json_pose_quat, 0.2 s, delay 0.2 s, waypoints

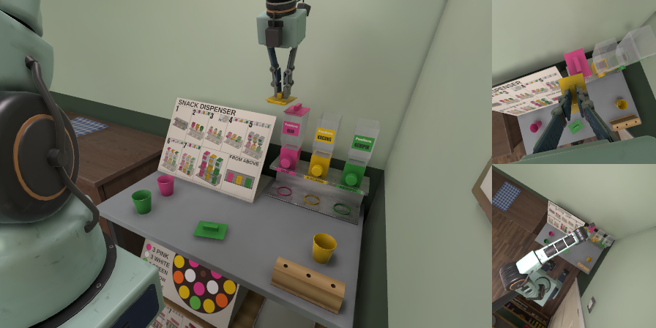R 611 -64 377, 34 -2 -94, -6 -100 0, 13. Base. Camera -32 -270 506, 80 37 -48, 45 -89 5
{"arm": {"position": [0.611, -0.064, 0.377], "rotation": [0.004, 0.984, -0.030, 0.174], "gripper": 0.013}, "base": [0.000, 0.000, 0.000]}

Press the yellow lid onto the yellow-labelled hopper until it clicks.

{"arm": {"position": [0.664, -0.161, 0.373], "rotation": [0.006, 0.983, -0.046, 0.180], "gripper": 0.000}}
